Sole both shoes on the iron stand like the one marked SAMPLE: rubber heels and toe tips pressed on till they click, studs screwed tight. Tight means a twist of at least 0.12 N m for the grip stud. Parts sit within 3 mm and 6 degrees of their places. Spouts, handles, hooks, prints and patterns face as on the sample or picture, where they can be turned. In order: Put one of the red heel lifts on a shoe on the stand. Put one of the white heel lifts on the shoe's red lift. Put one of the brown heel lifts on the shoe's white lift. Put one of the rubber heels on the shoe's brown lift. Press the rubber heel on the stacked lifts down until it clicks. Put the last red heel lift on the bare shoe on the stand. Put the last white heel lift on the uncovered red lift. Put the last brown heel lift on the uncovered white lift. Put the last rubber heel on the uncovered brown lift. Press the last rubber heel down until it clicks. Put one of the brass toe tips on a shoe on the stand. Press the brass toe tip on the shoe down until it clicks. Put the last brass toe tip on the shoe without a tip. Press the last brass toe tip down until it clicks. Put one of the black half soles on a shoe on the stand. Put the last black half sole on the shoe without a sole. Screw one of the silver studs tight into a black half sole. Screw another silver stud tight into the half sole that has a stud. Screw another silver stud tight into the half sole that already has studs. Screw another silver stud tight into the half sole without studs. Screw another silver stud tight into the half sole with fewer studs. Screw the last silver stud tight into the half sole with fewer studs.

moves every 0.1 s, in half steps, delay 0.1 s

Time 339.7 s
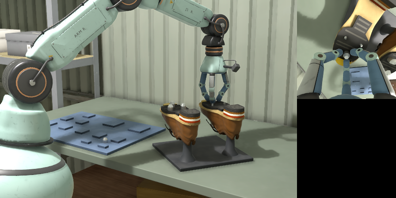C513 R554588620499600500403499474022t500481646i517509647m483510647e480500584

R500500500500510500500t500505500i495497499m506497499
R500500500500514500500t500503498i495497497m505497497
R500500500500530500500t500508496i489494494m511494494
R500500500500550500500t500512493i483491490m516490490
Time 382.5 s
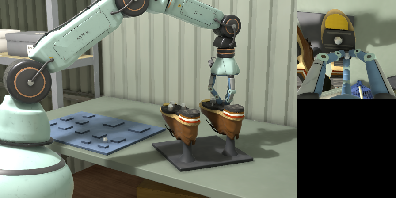C513 R563589612499600500598501479013t500486646i513507646m488507646e485504580

R500498500500602500500t500512494i483491491m516491491
R500498500499602498500
R502498499499600498500
R502498499502602499500
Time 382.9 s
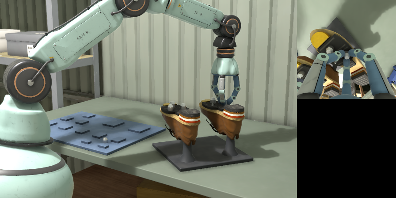C513 R563589612499600500555500417012t500486646i514506647m488508646e485504581

R502500499502602499500t500510495i485494492m512490493
R502500499500602500500i485498493m510490493
R502500499500600500500i483498492m510488493
R502500499500594500500t500512494i481498491m511487492
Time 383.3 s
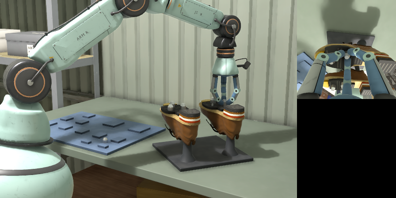C513 R563589612499600500481500402012t500486646i515503646m490510646e486504581

R502500499500580500500i480499490m512485491
R502500499500568500500i479501491m510483491
R502500499500560500500i478502491m509482491
R501500497500552500500i478503491m508480491
